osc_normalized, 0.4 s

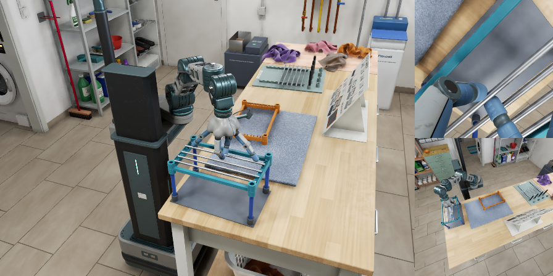R -351 -478 1061, 0 0 -100, -100 7 0, 2, tips 0 -8 156, 117 0 143, 0 14 156, -117 0 144. Base. Camera -1336 -840 1812, 77 33 -55, 37 -93 -4

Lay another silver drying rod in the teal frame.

[0.000, -0.002, -0.024, 0.000, 0.000, 0.000, 0.91, 0.000, -0.091, 0.041, 0.043, 0.000, -0.030, 0.000, 0.166, 0.095, -0.041, 0.000, -0.029, 0.000, 0.000, 0.000]
